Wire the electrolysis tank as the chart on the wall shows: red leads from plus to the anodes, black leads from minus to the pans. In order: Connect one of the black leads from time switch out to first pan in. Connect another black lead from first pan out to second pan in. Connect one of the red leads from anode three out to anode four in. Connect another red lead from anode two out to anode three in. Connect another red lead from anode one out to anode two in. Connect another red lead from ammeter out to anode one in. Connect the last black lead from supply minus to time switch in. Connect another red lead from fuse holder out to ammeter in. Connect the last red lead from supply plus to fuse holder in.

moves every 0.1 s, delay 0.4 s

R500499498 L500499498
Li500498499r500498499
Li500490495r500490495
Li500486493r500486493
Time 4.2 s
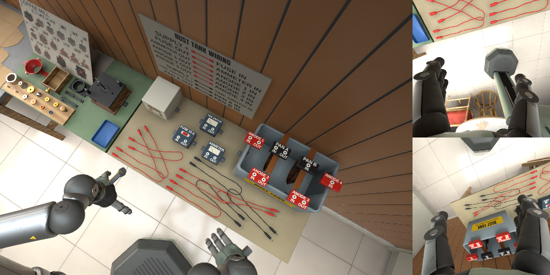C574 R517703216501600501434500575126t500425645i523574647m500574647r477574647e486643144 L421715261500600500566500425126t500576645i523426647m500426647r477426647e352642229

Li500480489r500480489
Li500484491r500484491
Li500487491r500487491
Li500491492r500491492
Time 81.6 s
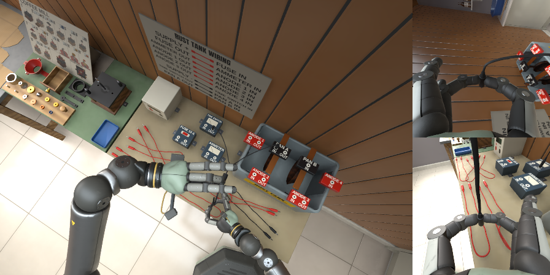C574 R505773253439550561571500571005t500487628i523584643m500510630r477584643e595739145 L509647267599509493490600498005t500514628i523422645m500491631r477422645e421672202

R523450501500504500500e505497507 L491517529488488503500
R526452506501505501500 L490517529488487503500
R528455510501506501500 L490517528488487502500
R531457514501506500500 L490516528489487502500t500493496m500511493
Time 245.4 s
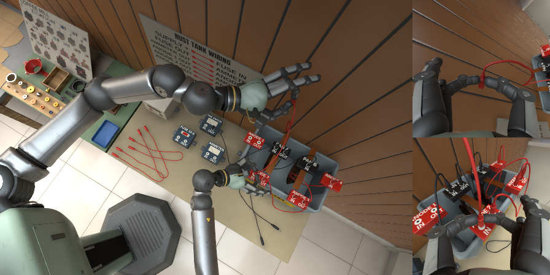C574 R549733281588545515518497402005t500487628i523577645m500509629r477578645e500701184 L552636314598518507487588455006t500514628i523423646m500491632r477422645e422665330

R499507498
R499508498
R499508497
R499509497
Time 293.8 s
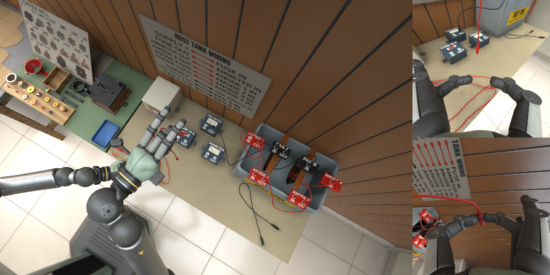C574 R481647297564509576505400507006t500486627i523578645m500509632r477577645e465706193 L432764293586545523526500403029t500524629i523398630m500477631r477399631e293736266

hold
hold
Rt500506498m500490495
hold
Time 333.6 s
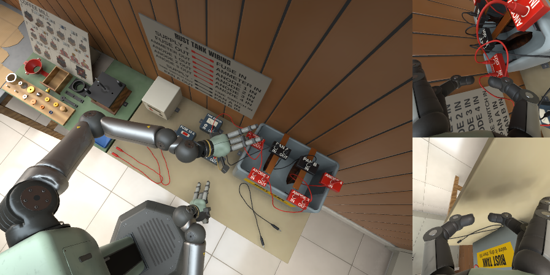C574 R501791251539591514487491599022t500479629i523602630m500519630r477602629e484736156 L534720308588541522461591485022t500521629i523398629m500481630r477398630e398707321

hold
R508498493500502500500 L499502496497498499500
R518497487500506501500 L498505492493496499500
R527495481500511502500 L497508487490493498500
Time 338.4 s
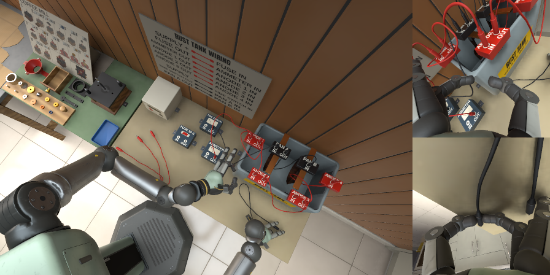C574 R563802213530591472582491556006t500484626i523598633m500508629r477595636e495730158 L528743283581545537515546412022t500521629i523398629m500481630r477398630e402731295

R499501499r500495503 Lt500504500m500496500
R499496499
R499487498i500493505r500497501
R498478498
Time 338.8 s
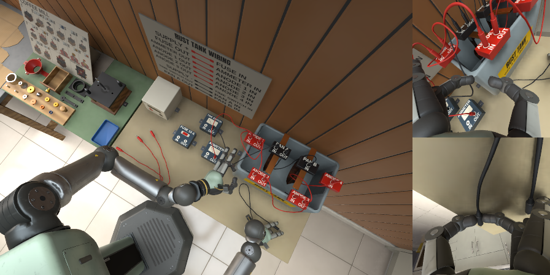C574 R563802213530591472582490556006t500485626i523597634m500508630r477588641e495730158 L528743283581545537515546412022t500521629i523398629m500481630r477398630e402731295

R497465501500500498500t500508496i500497502m500486491 L498498499500500499500
R495454504501500496500t500504498i500498501m500491495r500496502 L498499499
R495447507504500493500i500498501r500495502
R494448509506500490500t500506497m500490494r500496502
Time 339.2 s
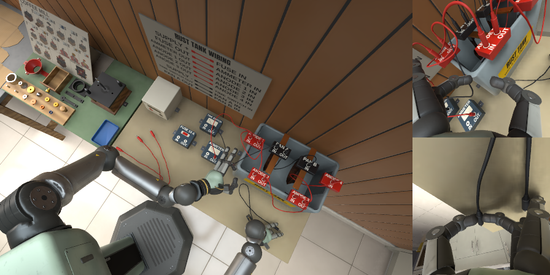C574 R563797213530591472582490556006t500485627i523589640m500509630r477582643e494731157 L528743284581545537515546412030t500524629i523398629m500477631r477398630e402731295

R493449510506501488500t500507496i500497501m500488493
R492450511506500487500t500508495i500497502m500486491e504497494
R492451512507500487500t500509494i500496502m500484489
R492451512508500488500t500511493i500496502m500483488
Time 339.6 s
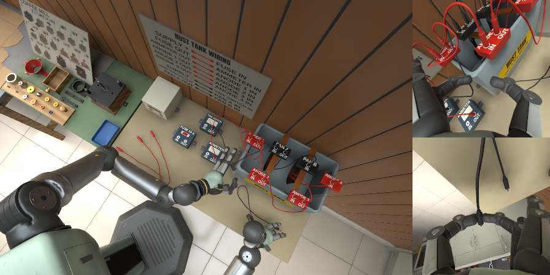C574 R561776216539589477581479555006t500485628i523587641m500509630r477578645e492733153 L528743284582544537515545412030t500525629i523398629m500477631r477398630e402731295

R492450513508500488500i500498501
R492449514508499488500t500510495i500498501m500484491
R492449513508499488500t500506497i500497501m500490495r500499500 L499499499
R492451512508499488500t500507497i500498501m500489495
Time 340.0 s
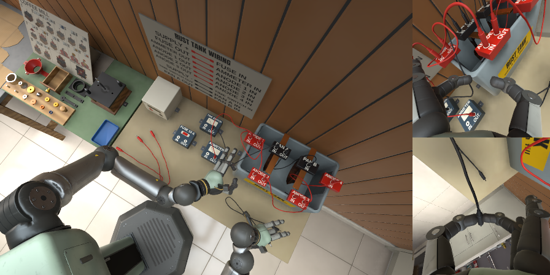C574 R558754221556582486575458552006t500485628i523583643m500509630r477577646e494731150 L528743284582544537515545412030t500525629i523398629m500477631r477398630e402731295

R492450512508499488500t500506497i500498501m500491495 L494500492499499500500
R492451512509499489500i500498501r500501500 L488502482498498499500
R492451511509499489500i500499500 L481505470495496497500
R493450510509499489500 L475507461492494496500
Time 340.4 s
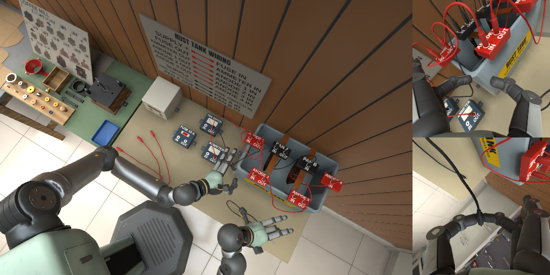C574 R555732227570571497564439546006t500485628i523580645m500509631r477576646e500727150 L528743283582544537515545412030t500525629i523398629m500477631r477398630e402731295

R493449510509498489500i500499500m500491495e516485510 L471508455490493496500
R493450510509498489500e515484510 L471509454490492496500e489525440
R494450510510497489500e516482509 L472510454490491495500e475525424
R494449509510497489500e516480508 L472511454490491495500e466519420
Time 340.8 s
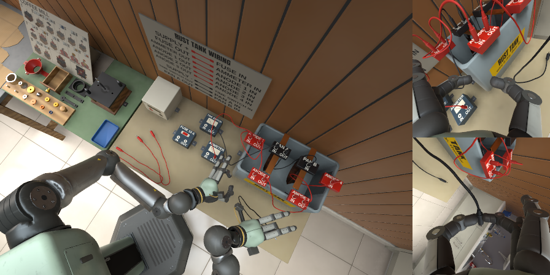C574 R553711233581558507552423538006t500485628i523578645m500509631r477577646e508721152 L521745272581544538521538410030t500525629i523398629m500477631r477398630e402735287

R494450507509497489500e516480508 L474512455491492495500e463509425
R495449508510497489500 L476514456490492495500e462500428
R496450507510497490500 L484521461490492495500e471494440
R496451505510497490500 L494527466491492495500
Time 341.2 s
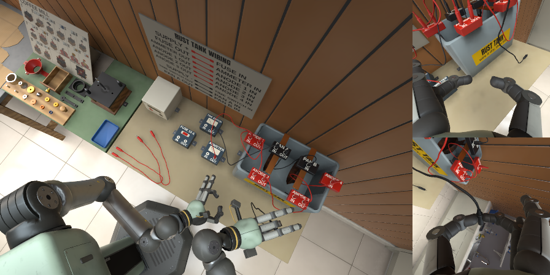C574 R551689237589543517537411528006t500485628i523578645m500509631r477577646e514713156 L509750253580545540534522409030t500525629i523398629m500477631r477398630e393744259

R497449505510496490500 L505526480492493496500
R498449504510496490500 L514518497494495497500
R498457502508496491500 L512510504496498498500
R497468501506497494500
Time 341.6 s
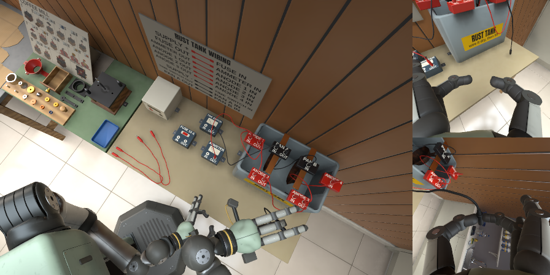C574 R549667240593525526522404515006t500485628i523578645m500509631r477577646e521704160 L502760236578545544546507411030t500525629i523398629m500477631r477398630e382743234

R497482500503498497500t500507496m500491496 L498500501500500500500
R497492500501499498500
hold
hold
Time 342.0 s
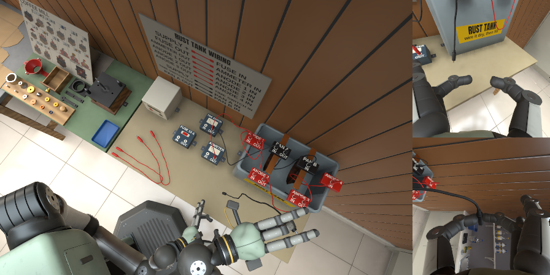C574 R549649242594511533510401504006t500485628i523578645m500509631r477577646e525696160 L507765235577545544550500413030t500525629i523398629m500477631r477398630e385743232

hold
hold
hold
R497499501 L498499501
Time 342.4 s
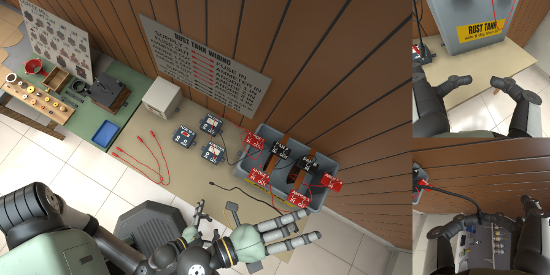C574 R549647241594509534508400503005t500486628i523578645m500509632r477577646e526695160 L507765235577545545550500413030t500525629i523398629m500477631r477398630e385743232

hold
hold
hold
hold
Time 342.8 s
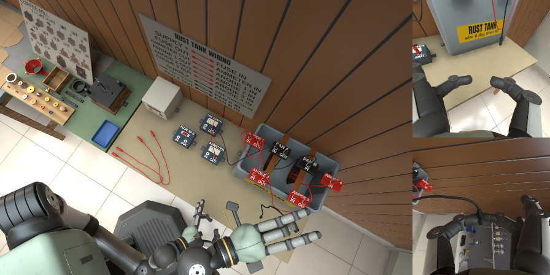C574 R549647242594509534508400503005t500486628i523578645m500509632r477577646e526695160 L507765235577545545550500413030t500525629i523398629m500477631r477398630e385743232

hold
hold
hold
hold
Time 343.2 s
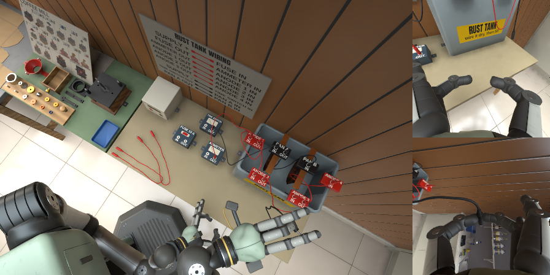C574 R549647242594509534508400503005t500486628i523578645m500509632r477577646e526694160 L507765236577545545550500413030t500525629i523398629m500477631r477398630e384743232

hold
hold
hold
hold
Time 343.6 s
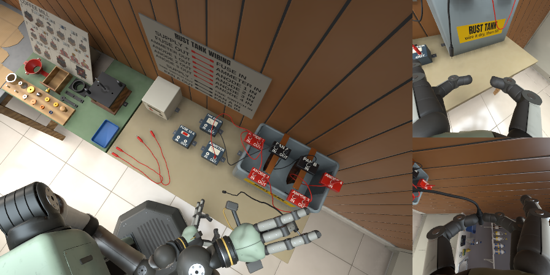C574 R549647242594509534508400503005t500486628i523578645m500509632r477577646e526694160 L507765235577545545550500413030t500525629i523398629m500477631r477398630e384743232

hold
hold
hold
hold
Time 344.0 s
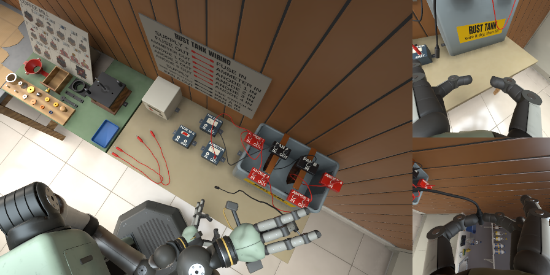C574 R549647242594509534508400503005t500486628i523578645m500509632r477577646e526694160 L507765235577545545550500413030t500525629i523398629m500477631r477398630e384743232

hold
hold
hold
hold
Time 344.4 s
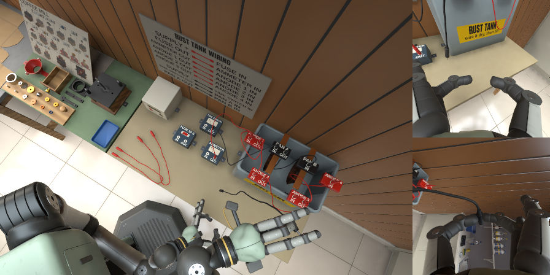C574 R549647242594509534508400503005t500486628i523578645m500509632r477577646e526694160 L507765235577545545550500413030t500525629i523398629m500477631r477398630e384743232

hold
hold
hold
hold
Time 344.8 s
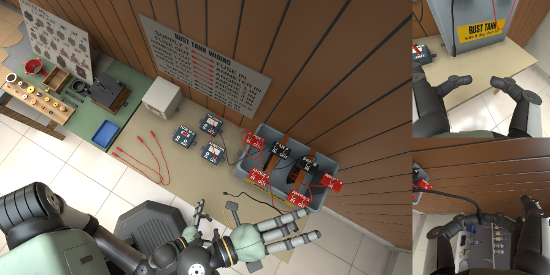C574 R549647242594509534508400503005t500486628i523578645m500509632r477577646e526694160 L507765235577545545550500413030t500525629i523398629m500477631r477398630e384743232

hold
hold
hold
hold
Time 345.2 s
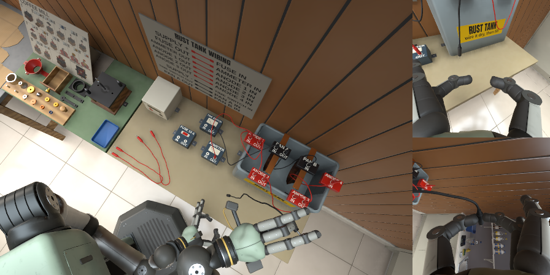C574 R549647242594509534508400503005t500486628i523578645m500509632r477577646e526694160 L507765235577545545550500413030t500525629i523398629m500477631r477398630e384743232

hold
hold
hold
hold
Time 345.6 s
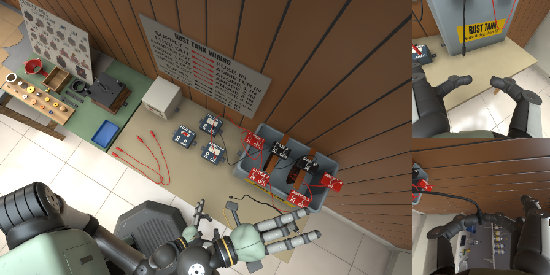C574 R549647242594509534508400503005t500486628i523578645m500509632r477577646e526694160 L507765235577545545550500413030t500525629i523398629m500477631r477398630e384743232

hold
hold
hold
hold
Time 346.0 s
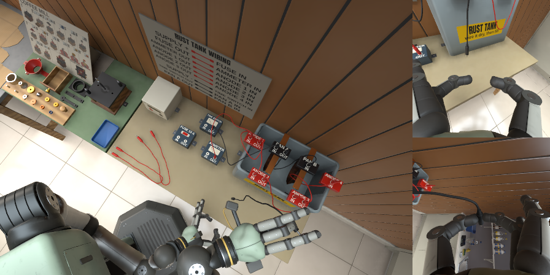C574 R549647242594509534508400503005t500486628i523578645m500509632r477577646e526694160 L507765235577545545550500413030t500525629i523398629m500477631r477398630e384743232

hold
hold
hold
hold
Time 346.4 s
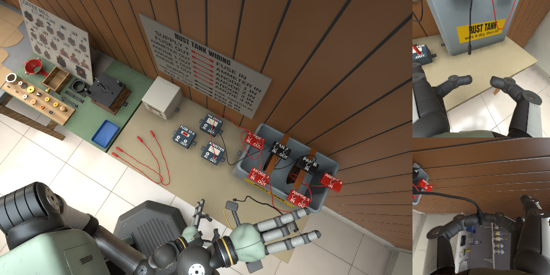C574 R549647242594509534508400503005t500486628i523578645m500509632r477577646e526694160 L507765235577545545550500413030t500525629i523398629m500477631r477398630e384743232

hold
hold
hold
hold
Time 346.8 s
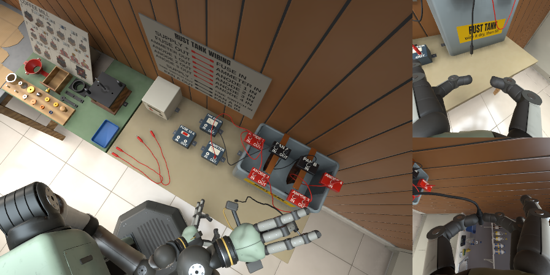C574 R549647242594509534508400503005t500486628i523578645m500509632r477577646e526694160 L507765235577545545550500413030t500525629i523398629m500477631r477398630e384743232

hold
R498511500
R498524500
R499529500
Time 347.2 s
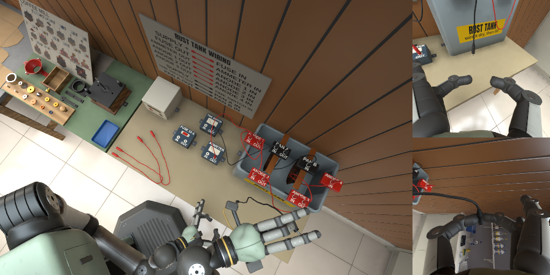C574 R549647242594509534508400503005t500486628i523578645m500509632r477577646e526694160 L507765235577545545550500413030t500525629i523398629m500477631r477398630e384743232

R499529500t500507495m500492496
R498529500500500501500m500491496
R498527500m500492496
R498516501m500491495
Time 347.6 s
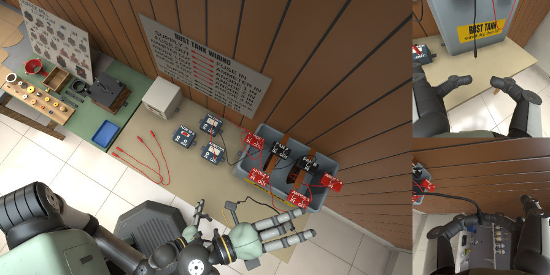C574 R549655242594508534508400503005t500486628i523578645m500509632r477577646e527693154 L507765235577545545550500413030t500525629i523398629m500477631r477398630e384743232

Rm500491496
hold
hold
R499498500
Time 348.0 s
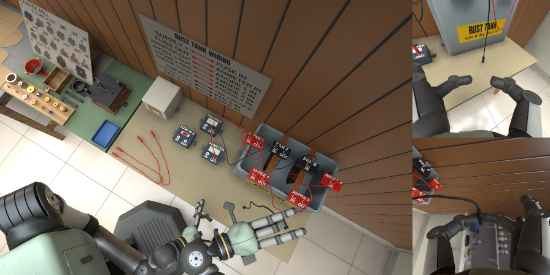C574 R549666242594508534508400503005t500486628i523578645m500509632r477577646e528691149 L507765235577545545550500413030t500525629i523398629m500477631r477398630e384743232

R499496500
R498495500
R498495501
R498495501
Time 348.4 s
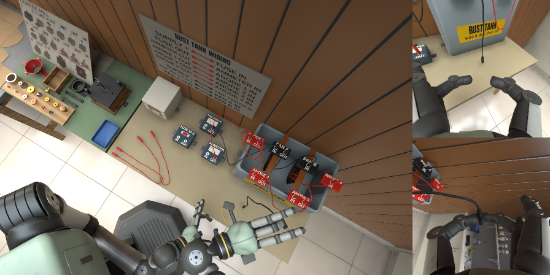C574 R549666242594509534508400503006t500486628i523578645m500509632r477577646e528691149 L507765235577545545550500413030t500525629i523398629m500477631r477398630e384743232

R498495500
R498495500
R498495500
R498494500
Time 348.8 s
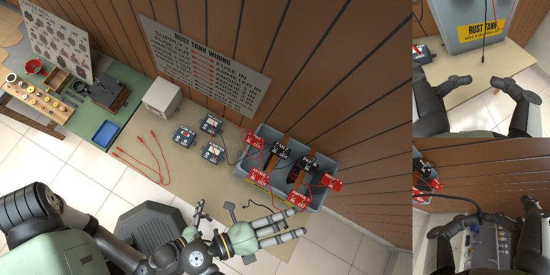C574 R549664242594509534509400503006t500486628i523578645m500509632r477577646e528692150 L507765235577545545550500413030t500525629i523398629m500477631r477398630e384743232

R498492500
R498485500
R498479501
R498477501
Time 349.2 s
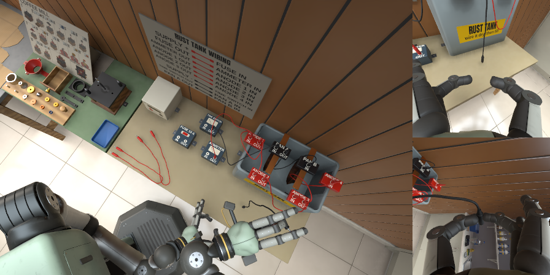C574 R549663242594509534509400503006t500486628i523578645m500509632r477577646e528693150 L507765235577545545550500413030t500525629i523398629m500477631r477398630e384743232

R499476500
R498476500500500499500
R498478500
R498486500
